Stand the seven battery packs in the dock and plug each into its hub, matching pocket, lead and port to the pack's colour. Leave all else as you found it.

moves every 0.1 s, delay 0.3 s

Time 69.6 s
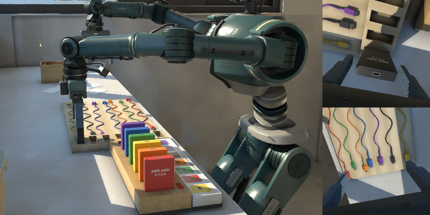C515 R437568672503600491404500472110e501518713 L441592547500600500528500404086e512533523

L500499500500500500460
L500499500500500500460
L500500500500500500460
L500500500500500500460
L500500500500500500460
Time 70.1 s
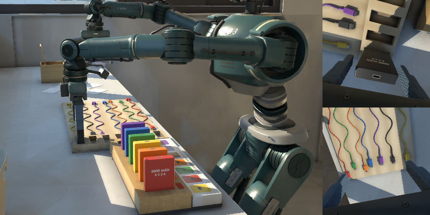C515 R437568672503600491404500472110e501518713 L441592547500600500528500404077e512533523

L500500500500500500490
L500500500500500500490
L500499500500500500490
L500496500
L500486500
L500476499500499500500
L501471494500495500500
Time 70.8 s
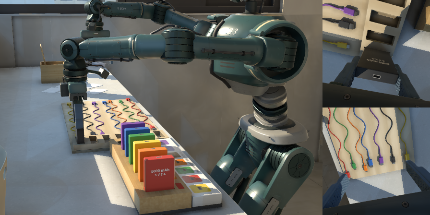C515 R437568672503600491404500472110e501518713 L441592547500600500528500404061e512533523

L503472487500490500500
L506481476500483500500e508486485
L510491469500477499500
L514497468500472499500
L517499473500471500500
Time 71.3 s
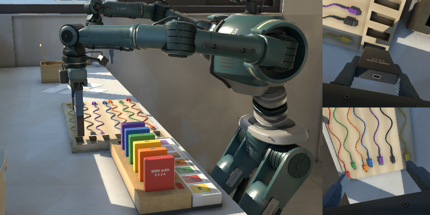C515 R437568672503600490404500472110e501518714 L442581545500600500535500406061e513528522

L523499483499471500500
L528500492499470500500
L531500497500469500500
L532500499500469499500
L532499500500469499500
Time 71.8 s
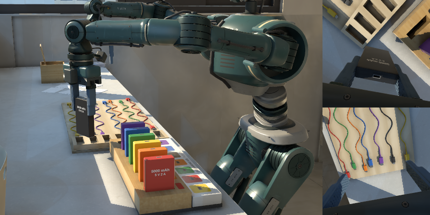C515 R437568672503600491404500472110e501518713 L450579531500600500575500434061e521524508

L532499500500469500500e522490481
L532500499500469500500
L531500499500470499500
L527501499500474499500
L521502500500479500500
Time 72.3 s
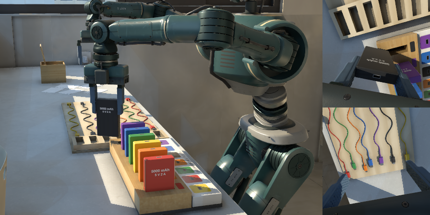C515 R437568672503599490404500472110e501518713 L469579530499600500599501490061e536519494

L513503500500487500500
L506503500500494499500
L502502500
hold
hold
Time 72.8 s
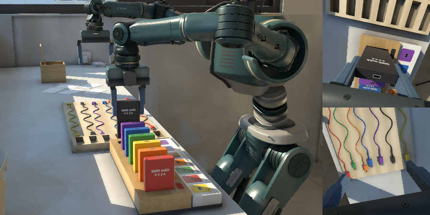C515 R437568672503600491404500472110e501518714 L479580530500600500597500526061e542518490

hold
L499501499500499501500
L499503499
L500506499500500501500
L500508499500500501500
L500512499
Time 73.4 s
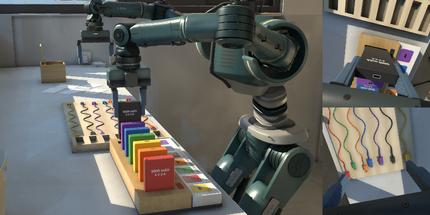C515 R437568672503600491404500472110e501518714 L480581530500600500596500528061e542519490

L500514500
L500515500
L500517500500500500500
hold
hold
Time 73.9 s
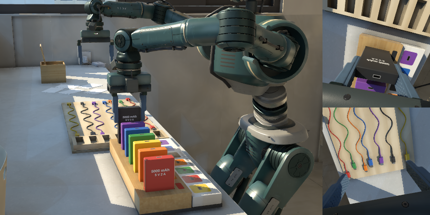C515 R437568672503600490404500472110e501518714 L480585530498600500596502528061e542521489

hold
L500521499e498505500
L500530499e497508500
L500531500
L500525500
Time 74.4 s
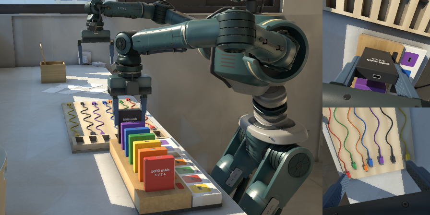C515 R437568672503600490404500472110e501518714 L480587530498600500596502528061e542521489

L500518500
L500517500
L500510500
L500503500
L500501500
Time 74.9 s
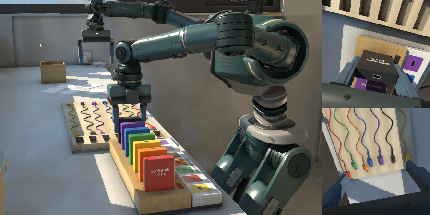C515 R438568672503600490404500472110e501518713 L480592530498600500596502528061e541523489

hold
hold
L500501500
R500500498 L500501500500500500524
R501500491499501500500
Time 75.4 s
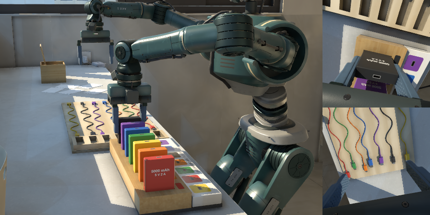C515 R437568672503600491404500472110e501519714 L480592530498600500596502528061e541523489

R503499481498502500500 L500500500
R505497465496504500500 L500493500
R507495450495506499500 L500484500
R508495442494507499500 L502473502500497500500
R508495439494507499500e487490478 L506467507501492500500
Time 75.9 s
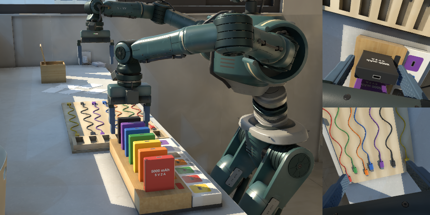C515 R438568666503599488403500474110e500518713 L480592530498600500596502528085e541523489

R508495438494507499500e487489476 L513474515502484501500
R509494438494507499500e486491474 L519486522502478501500
R509494438493507499500e487492473 L522495526502473501500
R508494439493507499500e488492471 L523499528503471501500
R508494440494506499500 L523500528503471501500
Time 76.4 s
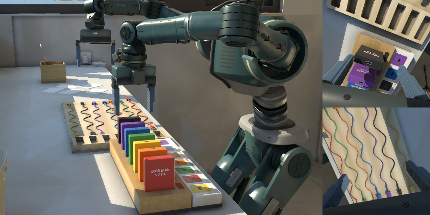C515 R443565632502597477401499488110e492513700 L485579536497600502588502548085e544517489

R507495445494506500500 L521500526503473501500e502489503
R505497459495505500500 L516500520502479501500
R504497474497503500500 L511500513501486501500
R502499487 L505501506501493500500
R500500496499500500500
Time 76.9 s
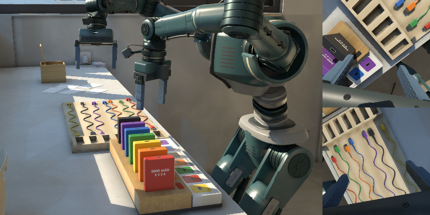C515 R447562604500595468400500499110e488510687 L495578549493600504558501581085e546513490

R499500500 L500500500
hold
hold
hold
B500498499
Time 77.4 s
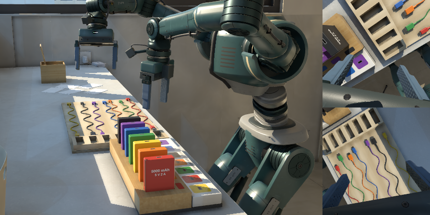C515 R447562599500594466400500501110e486510682 L497579551493600504551500586085e546511490

B501492494
B502484487
B504476481
B505471478
B505469476
B504469475
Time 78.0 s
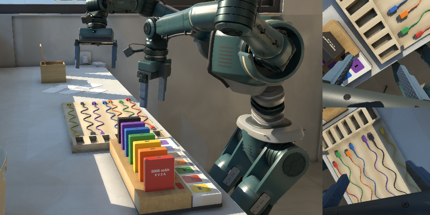C515 R446562606499594466400500503110e486510687 L494579557493600505553500585085e542511494

L500500500 B504472477
B504477482
B503485488
B501493494
hold
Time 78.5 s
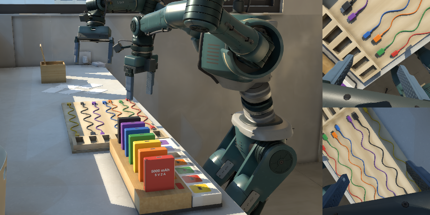C515 R440562634496594466401500512110e488510710 L483578580493600505560500580085e526511512

hold
hold
hold
hold
hold
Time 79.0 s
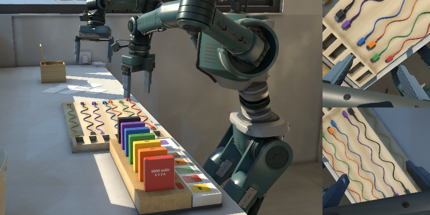C515 R439562638495594466401500513110e488510716 L482579584493600505561500579085e522511517

R501505506504499500460 L499503500497502498460
R503511513509497501460 L498507500493506495460
R505519523516495501460 L497512500488510492460
R507526532521493501460 L496515500483513489460
R508530538525492501460 L496518500480516487460
R508531540527491502460 L495518500479517486468
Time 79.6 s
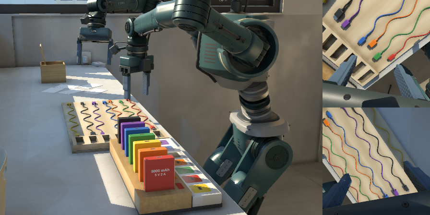C515 R440565642495597474401498510097e488509715 L481581584498600499566502575068e520511520

R508531540529491502460e499493488 L494518500479517486500
R508530540528491502460 L493517500479517486500
R508529541528491502464e494504490 L493517500479517487500
R507528541528492502500e491513493 L493517500480516487500
R507528539527492502500e489520495 L494518500484513490500
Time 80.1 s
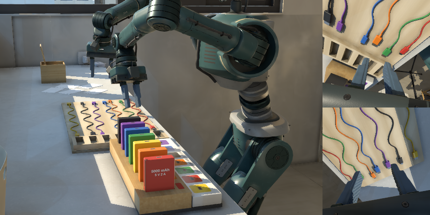C515 R444582664492596525401494490047e488507711 L478591583518588457587506548023e500514546

R506527535525492501500e489520493 L496519500489509493500
R505526527520494501500 L498517500
R504524519514496501500e492517492 L499513500498502499500
R502519509507497501500e494518498
R501513504503499500500e496515502 L500502500
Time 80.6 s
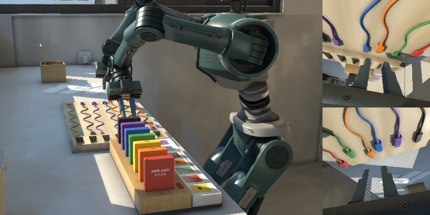C515 R447595682483577561403498475020e484514708 L475599583521571433596500529023e494522562

R500506501e498508502
hold
hold
hold
R500500500500500500497
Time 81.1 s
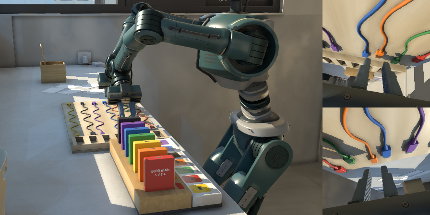C515 R448602686480570568404500472020e481521707 L475602583520571432596500528023e493524564

hold
R501501498 L501501500
R503504495 L502503499
R504508493 L502506498
R504510493 L503510498
R503510495 L503511499
R501509498 L501510500
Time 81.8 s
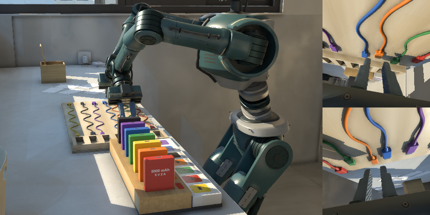C515 R449603685480570568404500472017e480522705 L476602583520571432596500528023e493525564

R500506500 L500506500
hold
R500501500
R498501500
R497500501
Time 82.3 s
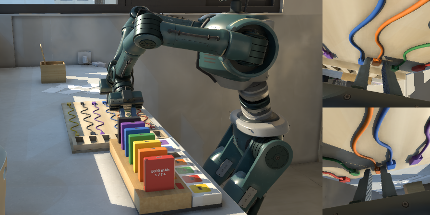C515 R449607683480570568404500472017e479524703 L476607583520571432596500528023e492527564

R497500503
R498500506
R498500507
R498500506
R499500503500499500500
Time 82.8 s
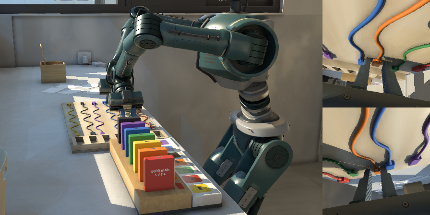C515 R448608684480570568404500472017e479525704 L476607583520571432596500528023e492527564

hold
hold
hold
R500500500500500500483 L500500500500500500477
hold
